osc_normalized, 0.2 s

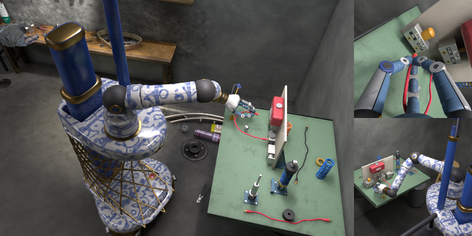R 427 527 730, 85 37 -38, 51 -76 41, 1, tips 0 -9 148, 5 3 147, -8 6 148. Base. Camera 743 -520 1923, -38 51 -77, 80 60 0

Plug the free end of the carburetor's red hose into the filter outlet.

[0.072, 0.039, -0.090, 0.050, -0.044, -0.087, 1.00, 0.000, 0.000, 0.000, 0.000, 0.000, 0.000, 0.000, 0.000, 0.000, 0.000, 0.000, 0.000]
